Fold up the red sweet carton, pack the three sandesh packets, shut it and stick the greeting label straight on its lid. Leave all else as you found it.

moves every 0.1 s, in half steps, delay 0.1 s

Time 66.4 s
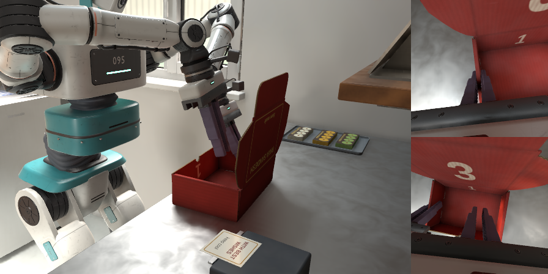C518 R514577449529596503457516411014e428510413 L530599482545586477455500411008e514504561

R560514591523498510500
R562514590523498510495
R561516588522498509500
R558518583522498509500e562532565 L500504500500500500509
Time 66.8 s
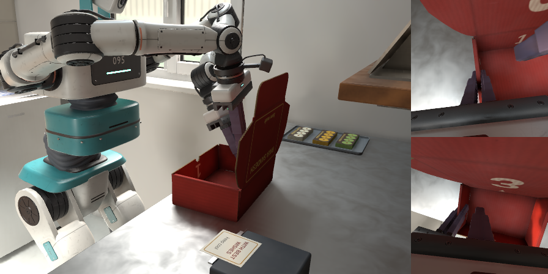C518 R526580466521596519457526413000e441515422 L530599482545586477455500411008e514504561

R546524564517500507500
R533534542511500503500
R517540520 L500508500
R505542506502500499500 L500512500
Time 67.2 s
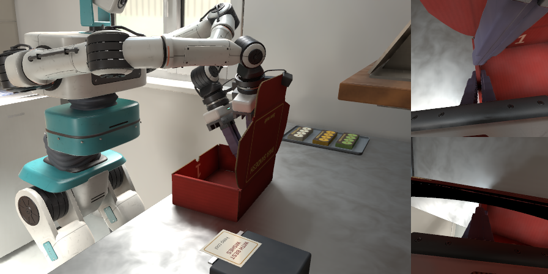C518 R535586479515594530457534416000e453522434 L530599482545586477455500411009e514504561

R502538499 L500518500
R502544499 L500522500
R502544499 L500520500
hold
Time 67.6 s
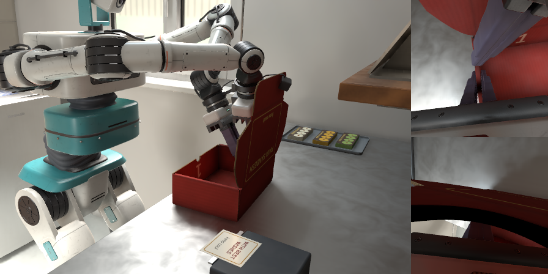C518 R535587479517593531457536417000e453524434 L530600482545586477455500411009e514505561

hold
L505504497501500502500
hold
L505504497
